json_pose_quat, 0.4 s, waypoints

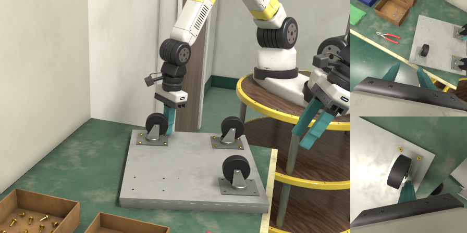R 607 -42 51, 5 1 -100, 15 -99 0, 0. L 518 435 228, 36 -20 -91, -48 -88 0, 56. Camera 1244 1062 655, -47 -79 -40, -87 49 6
{"right": {"position": [0.607, -0.042, 0.051], "rotation": [0.001, -0.997, -0.077, -0.027], "gripper": 0.000}, "left": {"position": [0.518, 0.435, 0.228], "rotation": [0.052, 0.947, -0.242, 0.203], "gripper": 0.056}}

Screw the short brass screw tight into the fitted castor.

{"right": {"position": [0.611, -0.048, 0.052], "rotation": [0.010, -0.892, -0.452, -0.023]}, "left": {"position": [0.516, 0.435, 0.229]}}
